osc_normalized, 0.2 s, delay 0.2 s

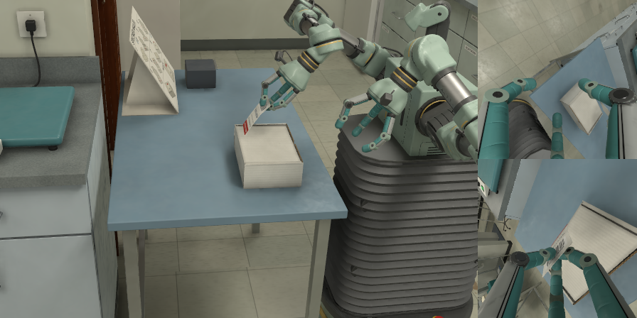R 512 48 188, 66 -1 -75, -75 1 -66, 0, tips 0 -11 145, 6 2 145, -5 1 146. L 364 364 249, 59 -1 -81, 81 -2 59, 75, tips 0 46 146, 40 -23 147, -39 -23 146. Base. Camera 822 1558 867, -14 -86 -49, -99 14 3

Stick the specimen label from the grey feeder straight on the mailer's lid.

[-0.050, -0.001, -0.113, -0.008, -0.046, -0.004, 1.00, 0.000, 0.000, 0.000, 0.000, 0.000, 0.000, 0.000, 0.000, 0.000, 0.000, 0.000, 0.000, 0.000, 0.000, 0.000, -0.06, 0.000, 0.000, 0.000, 0.000, 0.000, 0.000, 0.000, 0.000, 0.000, 0.000, 0.000, 0.000]
